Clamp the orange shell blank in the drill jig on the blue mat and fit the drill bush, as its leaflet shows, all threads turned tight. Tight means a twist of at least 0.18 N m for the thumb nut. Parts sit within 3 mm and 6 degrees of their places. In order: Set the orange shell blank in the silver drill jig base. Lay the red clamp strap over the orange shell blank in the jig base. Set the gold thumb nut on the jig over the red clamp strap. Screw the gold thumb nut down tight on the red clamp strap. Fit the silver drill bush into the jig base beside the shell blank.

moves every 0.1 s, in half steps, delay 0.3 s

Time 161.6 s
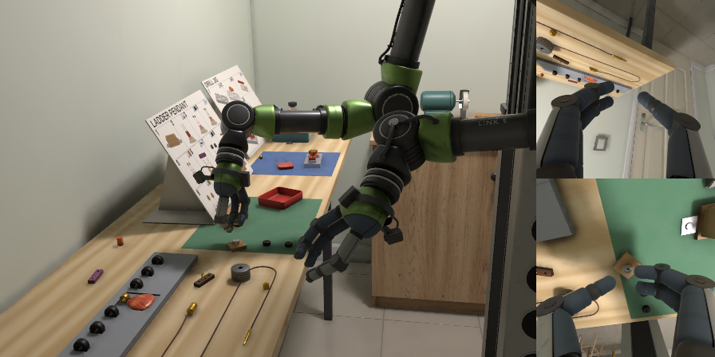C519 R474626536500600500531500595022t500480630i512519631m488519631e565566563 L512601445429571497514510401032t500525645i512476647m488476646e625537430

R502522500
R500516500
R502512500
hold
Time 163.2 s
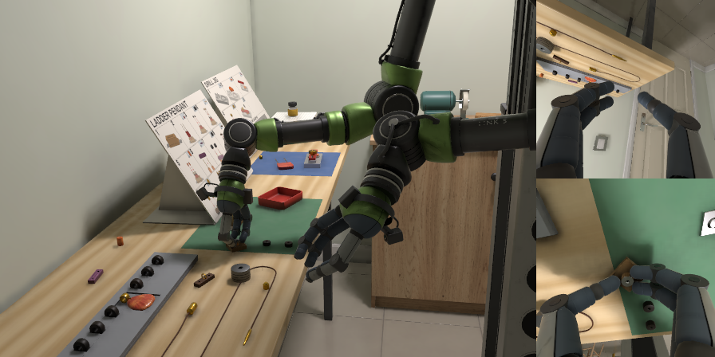C519 R475635536500600500531500595011t500485629i512513631m488514631e565566563 L512601445429571497514510401032t500525645i512476647m488476646e625537430

Rt500502498i500498498m500498498
Rt500503498i500497498
Rt500503498
R500498500
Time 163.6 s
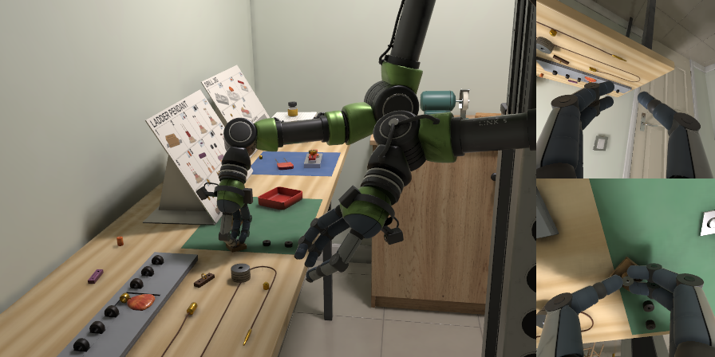C519 R475634536500600500531500595006t500488630i512511631m488511631e565566563 L512601445429571497514510401032t500525645i512476647m488476646e625537430

R500496500
R500490500
R500480500
R502472502
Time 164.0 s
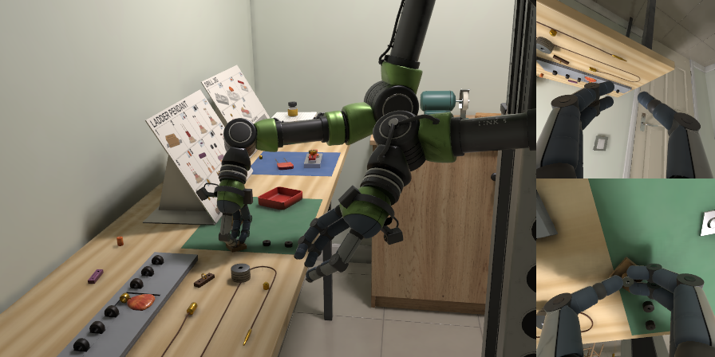C519 R475635536500600500531500595005t500488629i512510631m488511630e565566563 L512601445429571497514510401032t500525645i512476647m488476646e625537430

R502464502
R502470502
R500480500
hold
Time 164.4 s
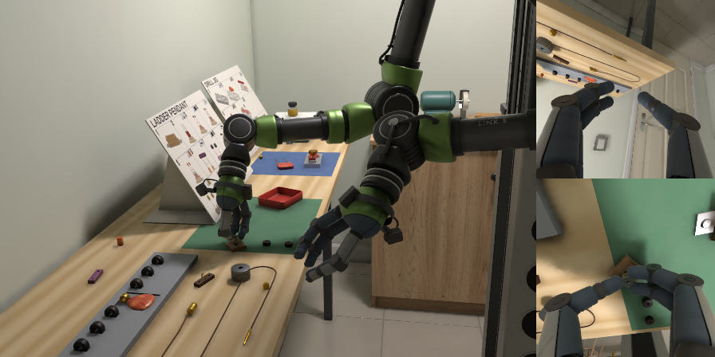C519 R475631536500600500531500595005t500488629i512510631m488511630e565566563 L512601445429571497514510401032t500525645i512476647m488476646e625537430

hold
hold
R502494502498500502500
R502472506498502506500
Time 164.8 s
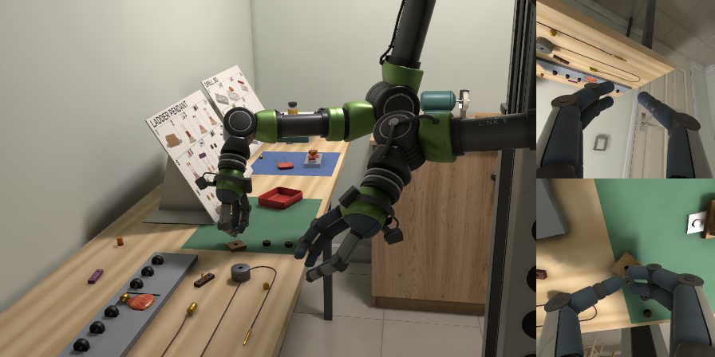C519 R475628536500600500531500595005t500488629i512510631m488511630e566566563 L512601445429571497514510401032t500525645i512476647m488476646e625537430

R501446518497508514500
R491434557497528528500
R481438601496548540500
R473454638496564546500
R468470658496570546500
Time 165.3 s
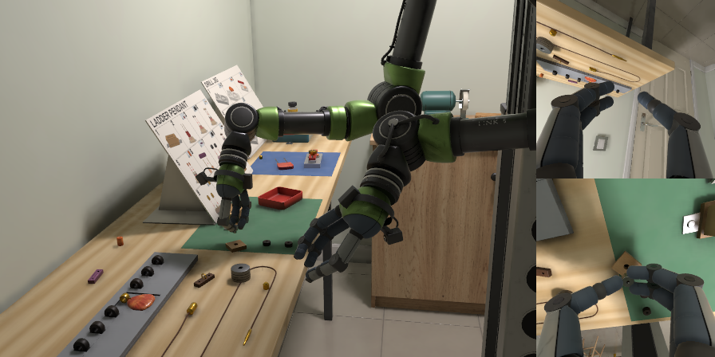C519 R475625537497600499532501595005t500488629i512510631m488511630e568566564 L512601445429571497514510401032t500525645i512476647m488476646e625537430

R466482666498570542500
R469490672500570538500
R477494673502568534500
R485496677504566530500
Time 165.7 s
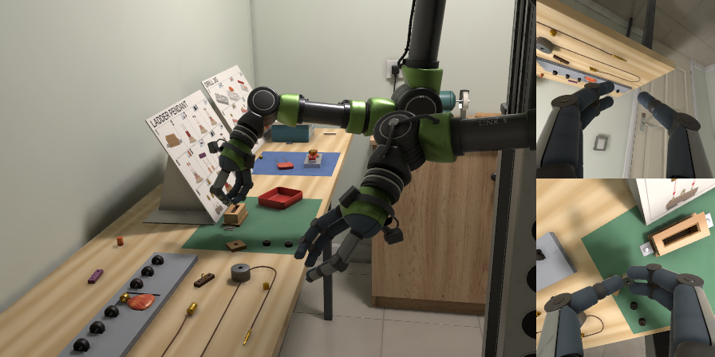C519 R470616556474597502558514580005t500488629i512510631m488511630e581568566 L512601445429571497513510401032t500525645i512476647m488476646e625537430

R499496678505562526500
R509498680505560522500
R521498681507556520500
R531498679507554516500
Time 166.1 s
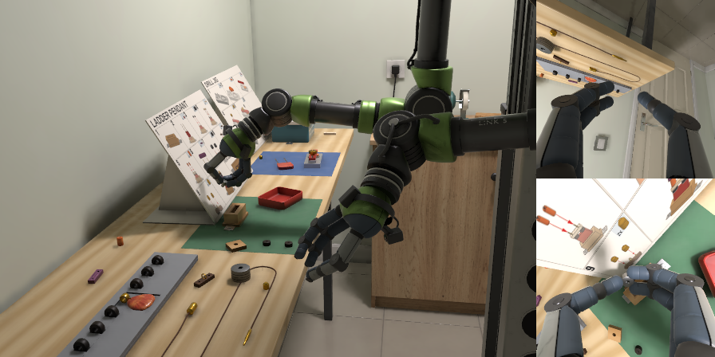C519 R465614585458590515580529552005t500488629i512510631m488511630e587568566 L512601445429571497514510401032t500525645i512476647m488476646e625537430

R541500678507550510500
R551498676502548506500
R563500671500544502500
R575500668498540496500
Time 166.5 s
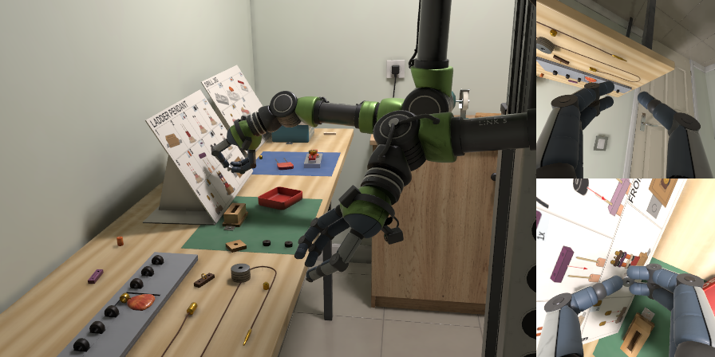C519 R468614615455584531589538525005t500488629i512510631m488511630e586568566 L512601445429571497513510401032t500525645i512476647m488476646e625537430

R586500662493534490500
R596500657489530487500
R606500651485526483500
R615500642479522479500
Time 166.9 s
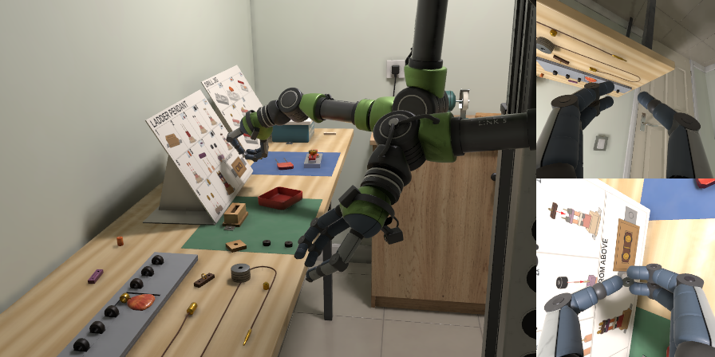C519 R478613644463583542592540501005t500488629i512510631m488511630e582568569 L512601445429571497513510401032t500525645i512476647m488476646e625537430

R625500632473518475500
R630500623467516472500
R632500617458514470500
R630502611454512470500
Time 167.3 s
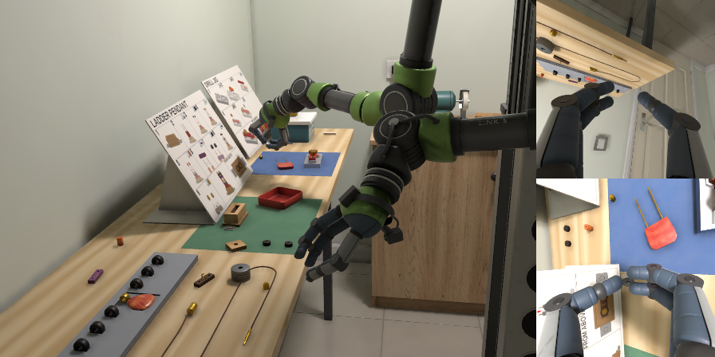C519 R495614670477589540594532484005t500488629i512510631m488511630e577567577 L512601445429571497513510401032t500525645i512476647m488476646e625537430

R615506598453510474500
R594512583457510480500
R561520555469508486500
R533526528482504491500
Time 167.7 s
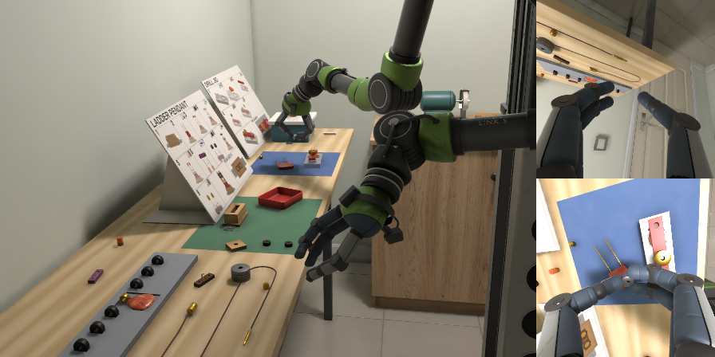C519 R517614690494598520595512471005t500488629i512510631m488511630e573563595 L512601445429571497513510401032t500525645i512476647m488476646e625537430

R512522507
hold
Rt500502500i500497498
hold
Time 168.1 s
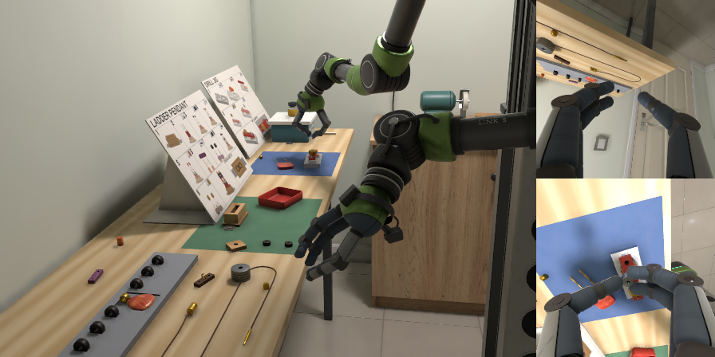C519 R530618701504600499594496466005t500488629i512510631m488511630e571554613 L512601445429571497513510401032t500525645i512476647m488476646e625537430

hold
hold
hold
R500498496
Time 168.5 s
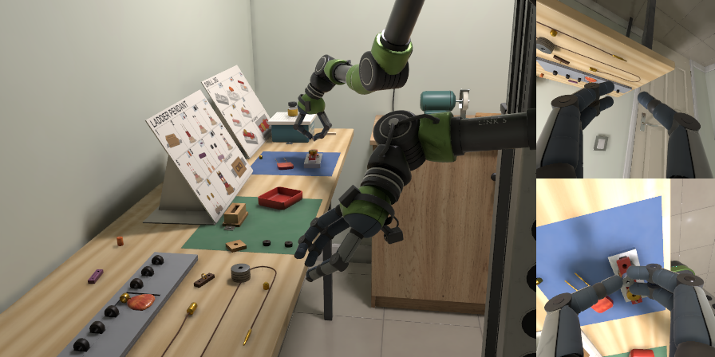C519 R530620701505600498594495467005t500488629i512510630m488511631e570553614 L512601445429571497514510401032t500525645i512476647m488476646e625537430

Rt500502499i500498499
Rt500501499
R500496496
hold
Ri500499499
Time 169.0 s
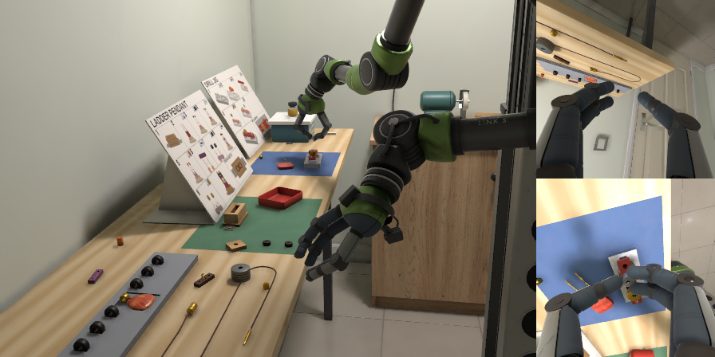C519 R530620701505600499594495467006t500488629i512510630m488511631e570553614 L512601445429571497514510401032t500525645i512476647m488476646e625537430

hold
R500500498
R500506498
R500516498
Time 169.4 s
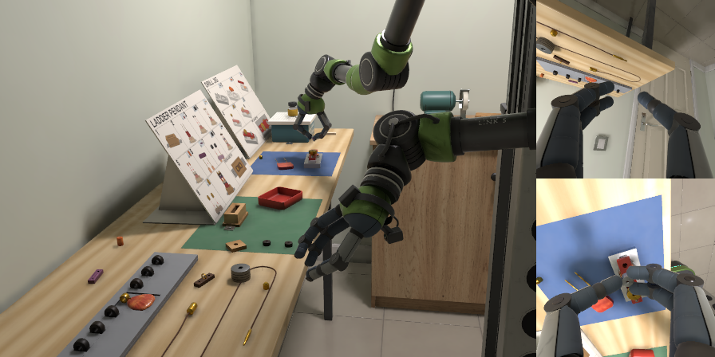C519 R530619701505600499594495467006t500487629i512510630m488511630e570554614 L512601445429571497514510401032t500525645i512476647m488476646e625537430

R500524498
R500530498
R500526500500502500500
R500518498
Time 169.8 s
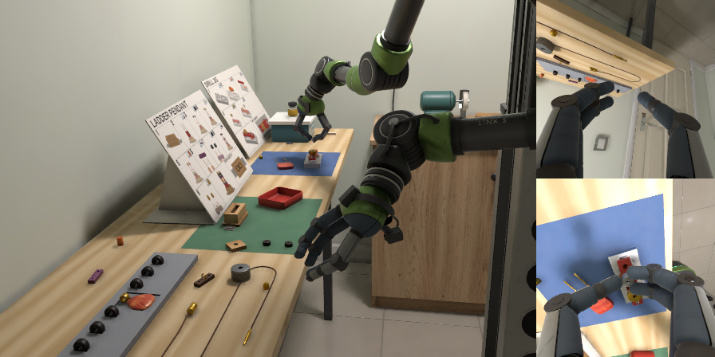C519 R530621701505600499594495466006t500488629i512510630m488511630e570553614 L512601445429571497514510401032t500525645i512476647m488476646e625537430

R500510498
R500506498
hold
hold
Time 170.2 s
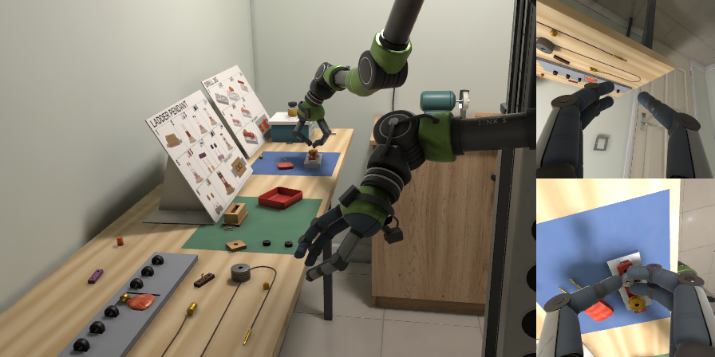C519 R530626701505600498594495466006t500488629i512510630m488511630e570553615 L512601445429571497514510401032t500525645i512476647m488476646e625537430

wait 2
R502500498500498500500
R502504498
R502506498
R500508498
R500508498
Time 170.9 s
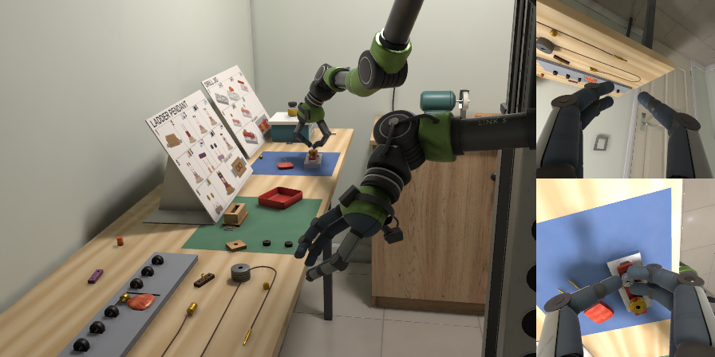C519 R530626701505600498594495466006t500488629i512510630m488511630e570553615 L512601445429571497514510401032t500525645i512476647m488476646e625537430

R500508498
R500508498
R500506498
hold
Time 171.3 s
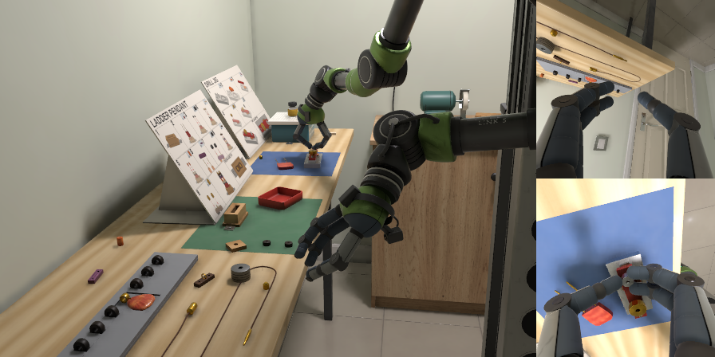C519 R530628701505600498594495467006t500488629i512510630m488511630e570552616 L512601445429571497514510401032t500525645i512476647m488476646e625537430

Rt500502499m500499500
hold
hold
R502500498m500498499
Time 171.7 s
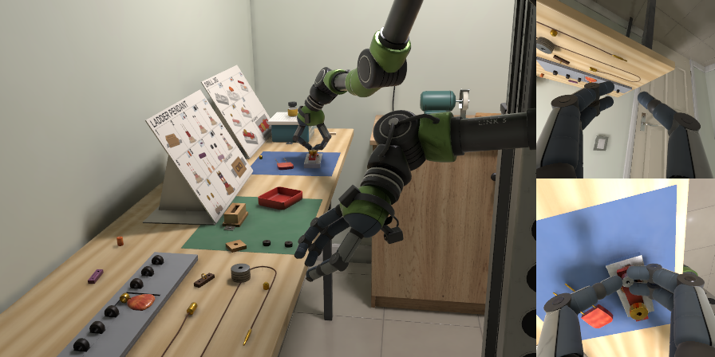C519 R530629701505600498594495466006t500488629i512510630m488511630e569552616 L512601445429571497514510401032t500525645i512476647m488476646e625537430

Rt500502499i500498499
Rt500503499
hold
hold
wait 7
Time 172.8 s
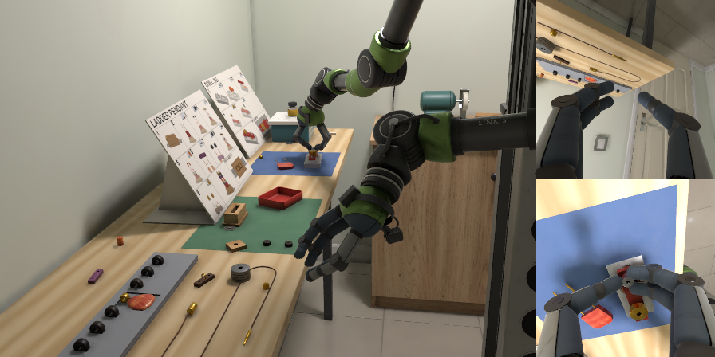C519 R530629701505600498594495467006t500488629i512510630m488511630e569552616 L512601445429571497514510401032t500525645i512476647m488476646e625537430

hold
Rt500501500i500499500m500499500
Rt500499500i500501500m500501500
Rt500498500i500502500m500502500
Rt500497500i500503500m500503500
Rt500496500i500504500m500505500
Rt500491500i500511500m500511500
Rt500490500i500513500m500515500
Rt500492500i500510500m500514500
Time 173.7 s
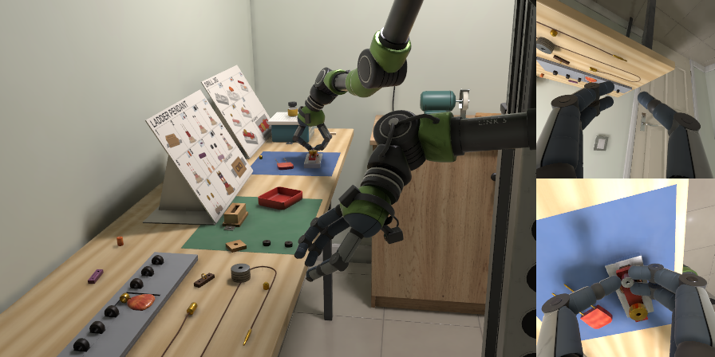C519 R530629701505600498594495466010t500485629i512512630m488513630e570552616 L512601445429571497514510401032t500525645i512476647m488476646e625537430

Rm500510500
Rm500501500
R500494498m500497500
R500490498m500496500
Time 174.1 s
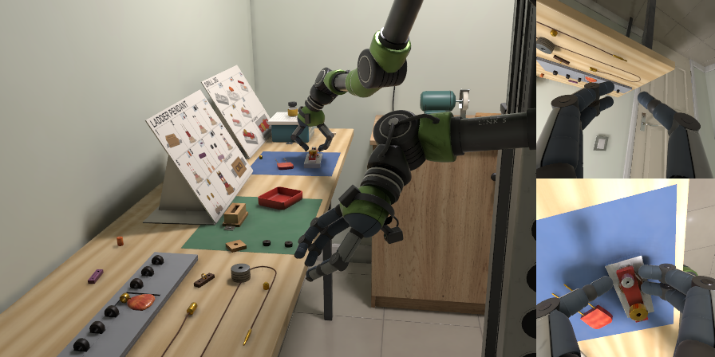C519 R530629701505600498594495467034t500475629i512524630m488528630e570552616 L512601445429571497514510401032t500525645i512476647m488476646e625537430

R500480498
R502470498
R504464492506500504500
R505462482516502507500
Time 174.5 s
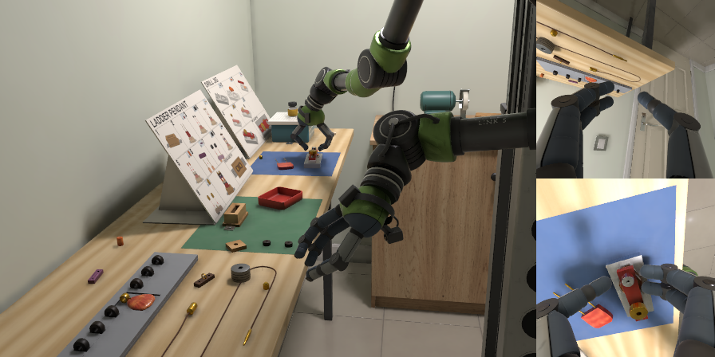C519 R530629701505600498594495466034t500474629i512525630m488526630e570552616 L512601445429571497514510401032t500525645i512476647m488476646e625537430

R510456459533502514500
R517440437547504520500
R525422411553504523500
R532408390553502523500
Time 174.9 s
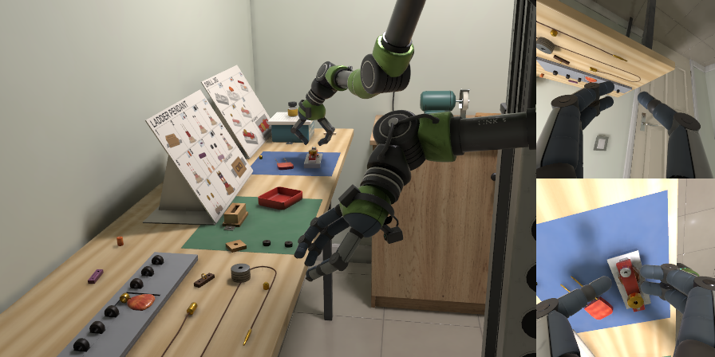C519 R530623700503600503594499466034t500474629i512525630m488526630e571555612 L512601445429571497514510401032t500525645i512476647m488476646e625537430

R534410382545500520500
R532422384535496516500
R525452407521496511500
R519482435512496505500
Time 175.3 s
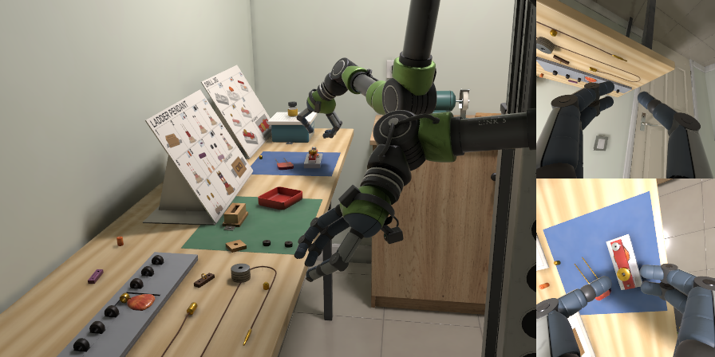C519 R534611686490594532592521467034t500474629i512525630m488526630e580566584 L512601445429571497514510401032t500525645i512476647m488476646e625537430

R510502465
R505506484
hold
hold
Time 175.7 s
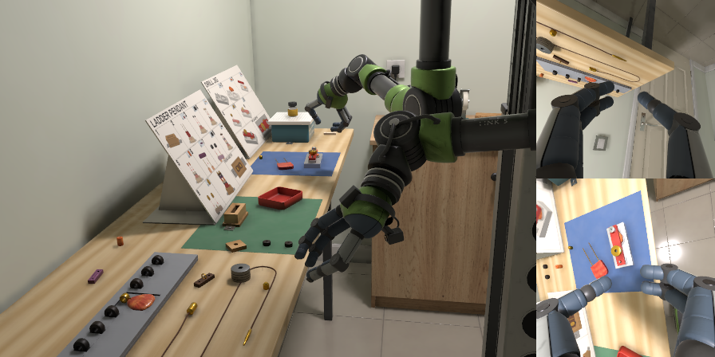C519 R538603671484588544591530472034t500474629i512525630m488526630e587568561 L512601445429571497514510401032t500525645i512476647m488476646e625537430

hold
hold
R500500500
R500502500
R500502502
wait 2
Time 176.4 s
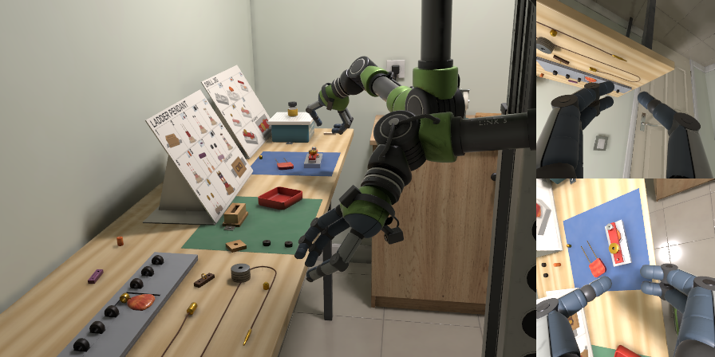C519 R538603670484588544591530473034t500474629i512525630m488526630e588568559 L512601445429571497514510401032t500525645i512476647m488476646e625537430

R500500500
hold
hold
hold
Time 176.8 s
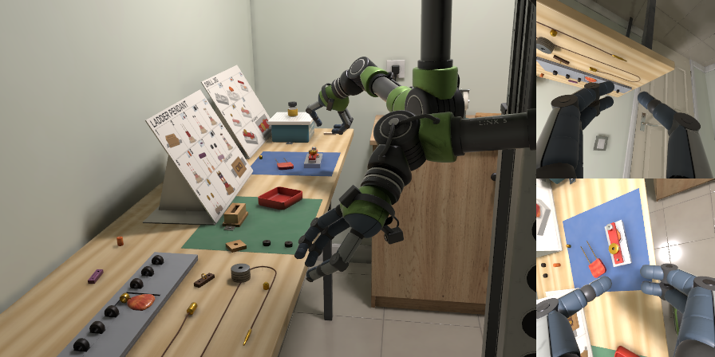C519 R538604670484588544591530473034t500474629i512525630m488526630e588568559 L512601445429571497514510401032t500525645i512476647m488476646e625537430

hold
hold
hold
hold
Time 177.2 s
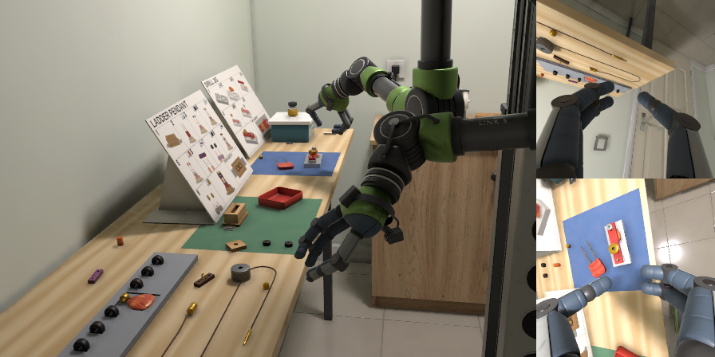C519 R538604670484588544591530473034t500474629i512525630m488526630e588568559 L512601445429571497514510401032t500525645i512476647m488476646e625537430

hold
hold
hold
hold
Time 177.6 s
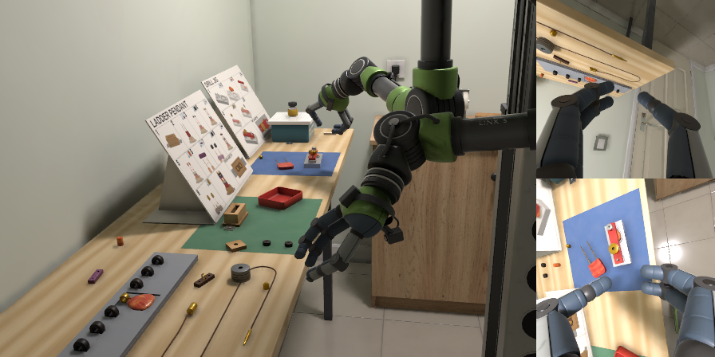C519 R538604670484588544591530473034t500474629i512525630m488526630e588568559 L512601445429571497514510401032t500525645i512476647m488476646e625537430

done
